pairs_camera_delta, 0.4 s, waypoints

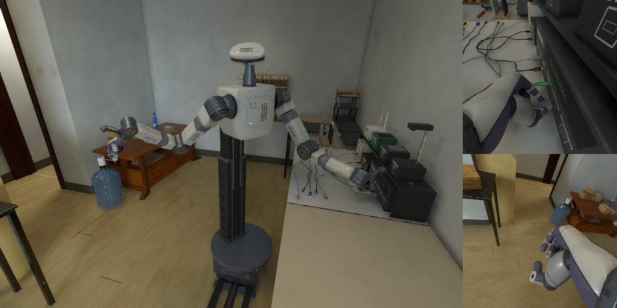R -604 30 1172, -23 96 15, -69 -27 67, 11, tips 17 28 106, 17 66 108, 7 43 74, -10 40 66, -21 39 59. L 762 214 1238, 61 76 21, -17 38 -91, 3, tips 13 -34 123, 16 -59 125, 7 -45 63, -10 -43 56, -22 -42 51. Base. Camera 719, -1 -92 -39

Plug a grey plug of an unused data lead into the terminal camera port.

R: position x=+2 y=-1 z=-1 rotation rx=+0.1 ry=+0.1 rz=+0.3 grip=+1 thumb thumb_x=+0 thumb_y=+0 thumb_z=+0 index index_x=+0 index_y=+0 index_z=+0 middle middle_x=+0 middle_y=+0 middle_z=+0 ring ring_x=+0 ring_y=+0 ring_z=+0 little little_x=+0 little_y=+0 little_z=+0 | L: position x=+8 y=-2 z=-4 rotation rx=-0.2 ry=+0.2 rz=-0.1 grip=-3 thumb thumb_x=+9 thumb_y=-35 thumb_z=-18 index index_x=+8 index_y=+36 index_z=-21 middle middle_x=+0 middle_y=+0 middle_z=+0 ring ring_x=+0 ring_y=+0 ring_z=+0 little little_x=+0 little_y=+0 little_z=+0
